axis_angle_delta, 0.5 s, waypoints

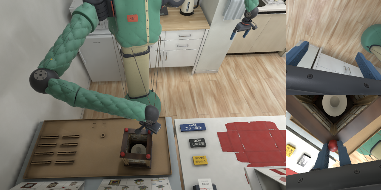R 750 -90 274, 0 0 -100, -75 -66 0, 20. L 149 848 319, 0 0 -100, 0 -100 0, 110. Base. Camera 1086 -187 1146, -56 11 -82, 24 97 -3

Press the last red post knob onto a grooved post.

right position: -0.1 0.0 0.4; rotation: -0.63 -0.77 0.03 0.1; gripper: 3.4
left position: 0.0 0.0 0.0
base: 0.0 0.0 0.0
